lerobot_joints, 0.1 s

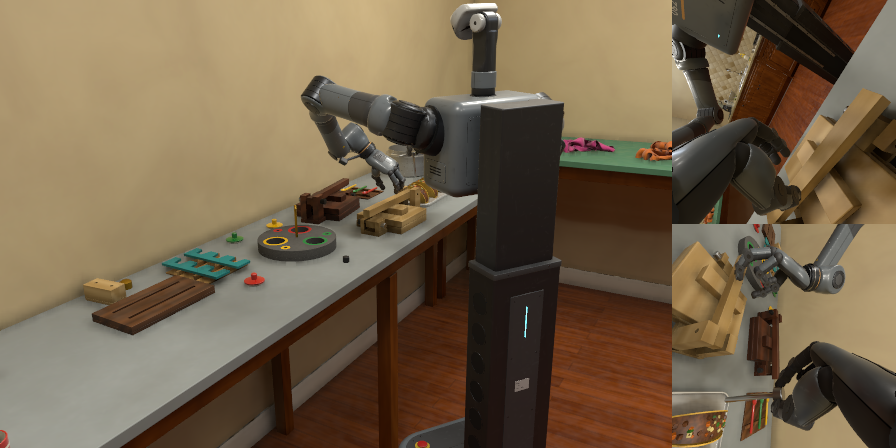R joints 35 46 -24 104 70 -57 -60, 671 -146 212, 62 4 -79, 5 99 9, 5, tips 17 31 123, 25 61 125, 6 45 64, -14 43 56. L joints 97 49 -123 84 -10 56 27, 523 31 134, 22 -37 -90, 86 51 0, 41, tips 17 -18 123, 26 -76 125, 6 -76 125, -13 -40 66. Torso joints 749. Base. Camera -1371 1020 712, 88 -36 -31, -39 -92 -4
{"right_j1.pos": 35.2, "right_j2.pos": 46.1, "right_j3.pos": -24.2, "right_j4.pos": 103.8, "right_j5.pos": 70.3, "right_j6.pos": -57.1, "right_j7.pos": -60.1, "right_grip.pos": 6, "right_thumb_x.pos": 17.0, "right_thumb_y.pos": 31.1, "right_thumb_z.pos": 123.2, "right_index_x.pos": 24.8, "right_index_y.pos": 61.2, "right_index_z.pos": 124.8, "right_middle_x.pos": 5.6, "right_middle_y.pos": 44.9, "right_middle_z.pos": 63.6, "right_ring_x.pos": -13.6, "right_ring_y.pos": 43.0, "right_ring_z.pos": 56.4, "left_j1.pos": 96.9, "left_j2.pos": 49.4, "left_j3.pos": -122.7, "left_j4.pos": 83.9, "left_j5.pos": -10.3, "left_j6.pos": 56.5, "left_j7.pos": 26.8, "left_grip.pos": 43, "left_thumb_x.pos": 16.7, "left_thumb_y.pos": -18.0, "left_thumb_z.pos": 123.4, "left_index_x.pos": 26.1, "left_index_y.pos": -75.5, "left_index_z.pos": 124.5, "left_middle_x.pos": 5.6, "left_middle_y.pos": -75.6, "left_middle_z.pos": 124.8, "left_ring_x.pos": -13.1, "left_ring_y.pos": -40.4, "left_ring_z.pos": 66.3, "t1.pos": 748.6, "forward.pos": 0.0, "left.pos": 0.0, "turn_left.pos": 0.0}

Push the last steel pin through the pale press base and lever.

{"right_j1.pos": 35.2, "right_j2.pos": 46.1, "right_j3.pos": -24.2, "right_j4.pos": 103.8, "right_j5.pos": 70.3, "right_j6.pos": -57.1, "right_j7.pos": -60.1, "right_grip.pos": 0, "right_thumb_x.pos": 19.0, "right_thumb_y.pos": 41.9, "right_thumb_z.pos": 120.3, "right_index_x.pos": 23.8, "right_index_y.pos": 50.1, "right_index_z.pos": 120.9, "right_middle_x.pos": 5.6, "right_middle_y.pos": 45.0, "right_middle_z.pos": 63.6, "right_ring_x.pos": -13.5, "right_ring_y.pos": 43.1, "right_ring_z.pos": 56.5, "left_j1.pos": 98.2, "left_j2.pos": 49.7, "left_j3.pos": -122.9, "left_j4.pos": 84.4, "left_j5.pos": -10.7, "left_j6.pos": 56.9, "left_j7.pos": 28.2, "left_grip.pos": 42, "left_thumb_x.pos": 16.7, "left_thumb_y.pos": -17.8, "left_thumb_z.pos": 123.1, "left_index_x.pos": 26.2, "left_index_y.pos": -75.4, "left_index_z.pos": 124.5, "left_middle_x.pos": 5.6, "left_middle_y.pos": -75.1, "left_middle_z.pos": 124.4, "left_ring_x.pos": -13.3, "left_ring_y.pos": -40.4, "left_ring_z.pos": 65.7, "t1.pos": 748.5, "forward.pos": 0.1, "left.pos": 0.0, "turn_left.pos": 0.0}
